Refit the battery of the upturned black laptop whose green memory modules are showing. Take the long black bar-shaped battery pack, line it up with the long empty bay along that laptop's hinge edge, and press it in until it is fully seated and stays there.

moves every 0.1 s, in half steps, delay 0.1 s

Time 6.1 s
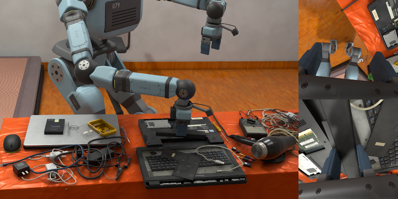C524 R542687601500600503502503400033e446640630 L576631691500600500444500417094e592598789

R530530526500476500500
R521532518501486498500
R509522511500492500500
R503508505
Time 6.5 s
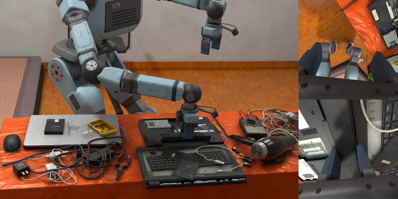C524 R548694606499600503518504402033e453642634 L576631691500600500444500417094e592598789

hold
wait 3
R498500499
R498504499498500499500
R498508499
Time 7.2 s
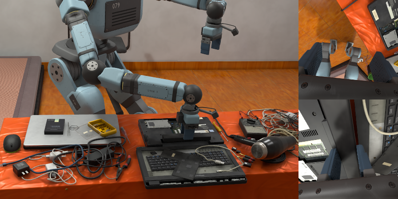C524 R548694606499600503519503402033e453642634 L576631691500600500444500417094e592598789

R500508500
R500508500
R500508500
R500508500
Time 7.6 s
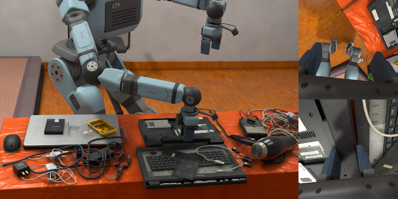C524 R548696606499600502519503402033e453643634 L576631691500600500444500417094e592598789

R500508500
R500508500
R500508500
R499508502
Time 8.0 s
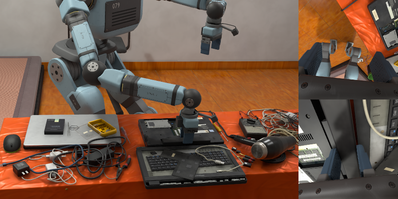C524 R548699606499600502519503402033e454643635 L576631691500600500444500417094e592598789

R499508502
R500508500
R500508500
R500506500
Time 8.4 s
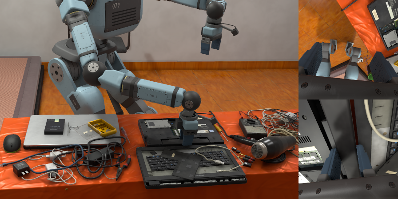C524 R548701606499600502519503402033e454644636 L576631691500600500444500417094e592598789

hold
hold
R500500500500500500500
hold
hold
hold
R500498500
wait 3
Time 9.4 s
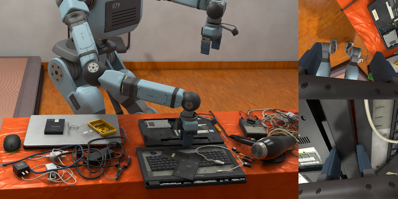C524 R548701606500600503519503402033e454644636 L576631691500600500444500417094e592598789

R500498500500500500510
R500500500500500500504
hold
hold
hold
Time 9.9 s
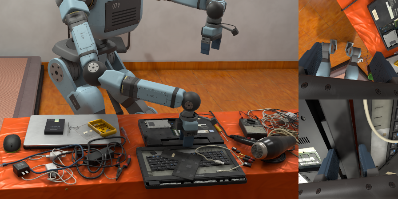C524 R548701606500600503519503402037e454644636 L576631691500600500444500417094e592598789

R500496500
R500492500
R500490500497500500500
R500492500494500500500
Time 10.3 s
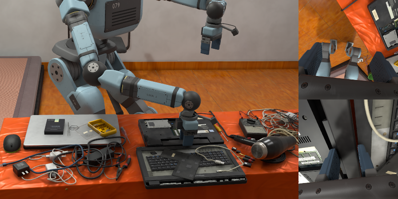C524 R548700606500600503519503402037e454644636 L576631691500600500444500417094e592598789

hold
hold
R501500498500500500462
hold
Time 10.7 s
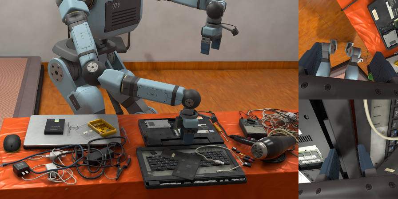C524 R548699606500600500519500402037e453644635 L576631692500600500444500417094e592598789

hold
hold
hold
R500504500
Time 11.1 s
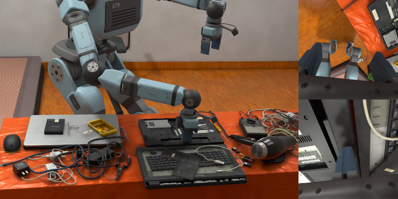C524 R548699606500600500519500402000e453644635 L576631692500600500444500417094e592598789

R500508500
R500514500
R500520500
R499530502
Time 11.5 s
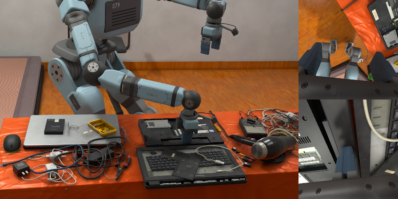C524 R548700606500600500519500402000e454644636 L576631692500600500444500417094e592598789

R499540502500500500500
R498544506
R498544509
R497544513
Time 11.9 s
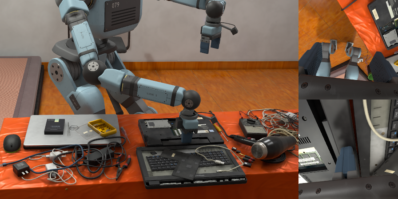C524 R548700606500600499519499402000e454644636 L575630692500600500444500417094e592598789

R495544517
R496544520
R494544519
hold
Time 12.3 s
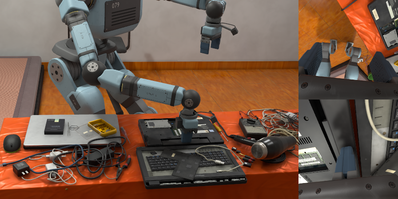C524 R548700607501600498519498402000e453645636 L575631692500600500444500417094e592598789

R495544517
R497544513
R496542507
R499540502
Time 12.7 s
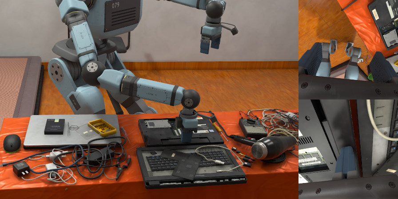C524 R548700607501600498519498402000e453645636 L575631692500600500444500417094e592598789

R500536497
R500526497
R498510499
R499494502
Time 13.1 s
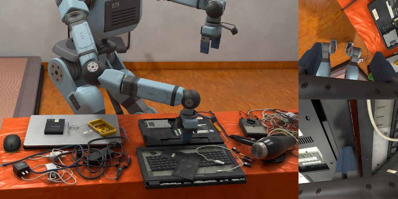C524 R548700607500600500519500402000e453645636 L575631692500600500444500417094e592598789

R499480502
R500472500
R500476500
R500490500
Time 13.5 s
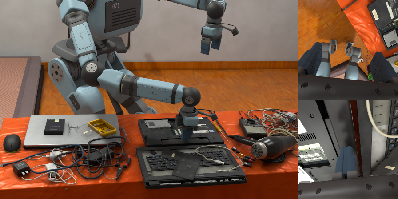C524 R548697607500600500519500402000e452644635 L576631692500600500444500417094e592598789

hold
R500500500
hold
R500500500500500500540
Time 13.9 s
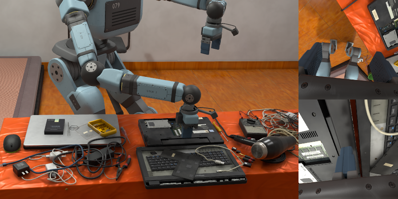C524 R548695607500600500519500402000e452643634 L576631691500600500444500417094e592598789

R498490499500500500540
R496474499500500500540
R479456497500500500540
R456444496500500500540
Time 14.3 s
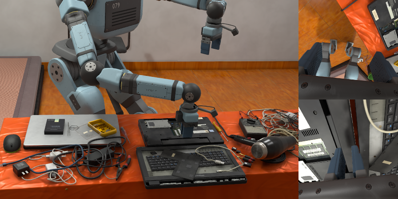C524 R548693607500600500519500402027e451643634 L576631691500600500444500417094e592598789

R434438493500500500540
R423438494502500501527
R422442492
R426448494e425478474
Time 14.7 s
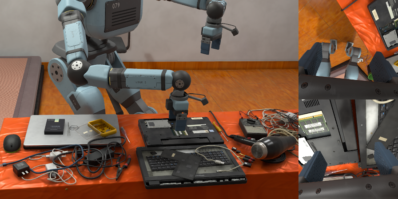C524 R535679606500600500519500402094e437640628 L576631692500600500444500417094e592598789

R440458495
R459472496
R476484497
hold
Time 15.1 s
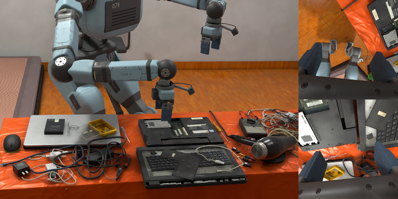C524 R522670605500600500519500402094e425637623 L576631692500600500444500417094e592598789

hold
hold
hold
R500500500
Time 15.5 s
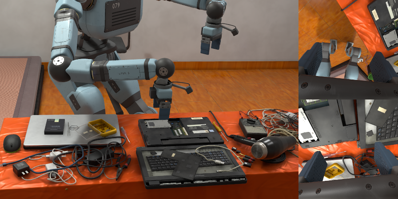C524 R521669605500600500519500402094e423636623 L576631691500600500444500417094e592598789

hold
hold
hold
hold
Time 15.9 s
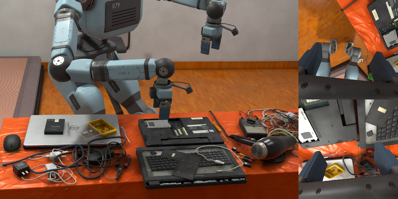C524 R521669605500600500519500402094e423636623 L576631692500600500444500417094e592598789

hold
hold
hold
hold
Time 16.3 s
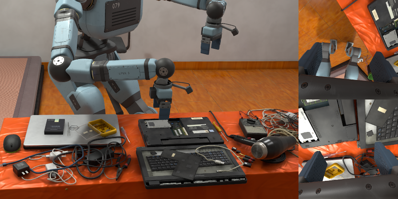C524 R521669605500600500519500402094e423636623 L576631692500600500444500417094e592598789

done
